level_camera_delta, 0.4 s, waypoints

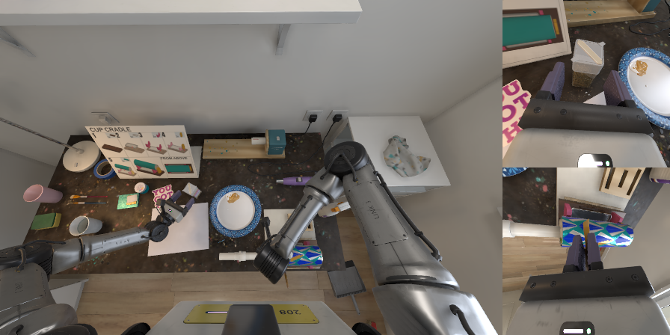R 97 663 -52, 26 96 11, 86 -28 42, 9. L -309 780 152, 44 33 84, 89 0 -46, 66. Base. Head 0 69. Camera 864, 0 93 36, 100 0 0

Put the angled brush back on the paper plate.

R464506579521468536492 L500500500 B500500500
